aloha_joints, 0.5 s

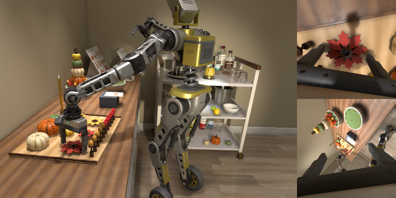R joints 87 26 -57 53 -65 96 -133, 557 -97 395, -12 75 -65, -26 -65 -71, 110. L joints 121 120 -135 45 89 -64 38, 8 757 32, -2 6 -100, 96 29 0, 110. Torso joints 439. Base. Camera -742 1089 520, 66 -67 -34, -71 -71 4
[2.105, 2.093, -2.349, 0.778, 1.553, -1.125, 0.661, 1.00, 1.511, 0.449, -0.993, 0.926, -1.126, 1.667, -2.329, 1.00, 0.439, 0.000, 0.000, 0.000]

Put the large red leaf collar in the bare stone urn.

[2.100, 2.099, -2.345, 0.791, 1.547, -1.113, 0.678, 0.75, 1.511, 0.448, -0.993, 0.926, -1.126, 1.667, -2.328, 1.00, 0.439, 0.000, 0.000, 0.000]
